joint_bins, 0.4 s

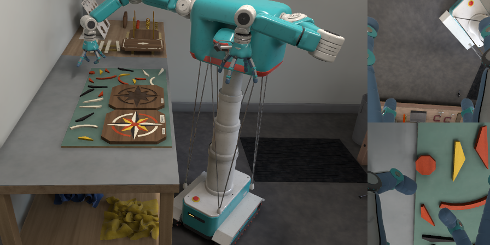R joints 24 99 -59 75 111 -58 -110, 298 -703 76, 0 0 -100, 1 100 0, 38, tips 0 -26 112, 93 0 111, 0 25 111, -93 0 111. L joints 79 58 -54 113 -81 103 -18, 405 207 293, 0 0 -100, 0 -100 0, 126, tips 0 73 123, 73 0 123, 0 -73 123, -73 0 123. Torso joints 539. Base. Camera 1549 732 793, -73 -47 -50, -57 82 5

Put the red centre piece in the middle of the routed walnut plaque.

125 123 128 117 131 129 117 75 128 128 128 128 128 128 128 128 128 128 128 128 128 128 128 128 128 128 128 255 128 128 128 128 128 128 128 128 128 128 128 128 128 128 128 128
